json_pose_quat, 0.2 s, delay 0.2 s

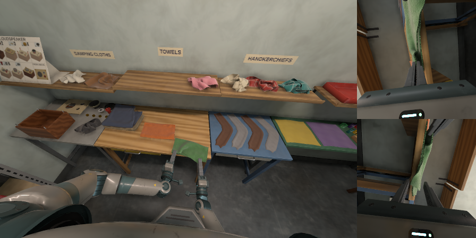R 485 -105 780, 100 5 -5, 5 0 100, 50. L 526 75 807, 96 -12 -24, -24 3 -97, 3. Base. Camera 132 8 1607, 67 7 -74, 10 -100 0
{"right": {"position": [0.485, -0.105, 0.780], "rotation": [0.475, 0.501, 0.524, 0.500], "gripper": 0.050}, "left": {"position": [0.526, 0.075, 0.807], "rotation": [0.408, -0.520, 0.592, -0.461], "gripper": 0.003}, "base": [0.000, 0.000, 0.000]}

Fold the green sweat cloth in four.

{"right": {"position": [0.480, -0.105, 0.795], "gripper": 0.034}, "left": {"rotation": [0.408, -0.520, 0.593, -0.460], "gripper": 0.000}}
